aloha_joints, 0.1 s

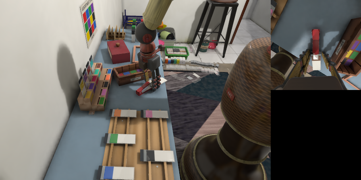R joints 10 34 35 89 -17 30 -36, 525 -128 21, -15 -13 -98, 66 -75 -1, 48. Torso joints 259. Camera 611 536 553, -1 -76 -65, -100 1 0
[0.174, 0.596, 0.617, 1.553, -0.305, 0.521, -0.623, 0.36, 0.259]

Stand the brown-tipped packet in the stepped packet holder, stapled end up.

[0.174, 0.596, 0.617, 1.553, -0.305, 0.521, -0.623, 0.30, 0.259]
